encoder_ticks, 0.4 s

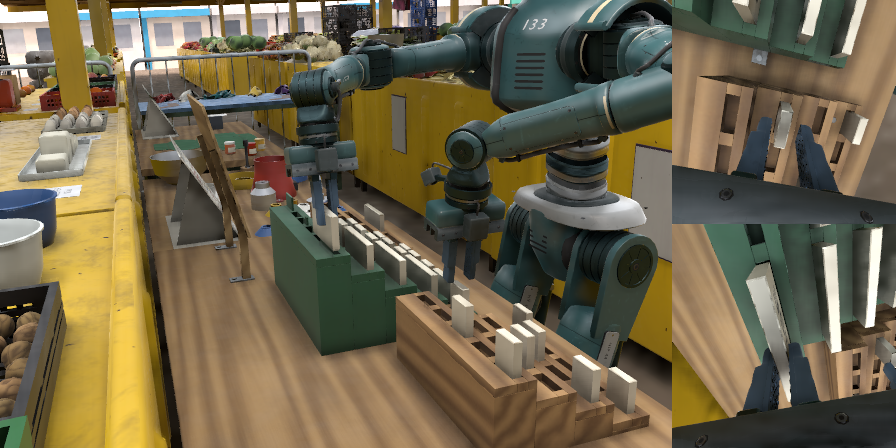R joints 87 -9 -92 46 -85 79 -35, 537 112 221, -1 18 -98, -100 0 1, 11. L joints 85 67 -107 120 -96 65 -37, 366 248 145, 0 -17 -99, -100 0 0, 25. Torso joints 487. Base. Camera 822 1102 516, -28 -92 -29, -95 30 -5
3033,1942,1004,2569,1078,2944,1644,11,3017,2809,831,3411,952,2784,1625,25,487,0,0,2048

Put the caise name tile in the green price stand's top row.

3017,1942,997,2565,1071,2931,1640,0,3000,2790,793,3388,925,2738,1628,20,487,0,0,2048
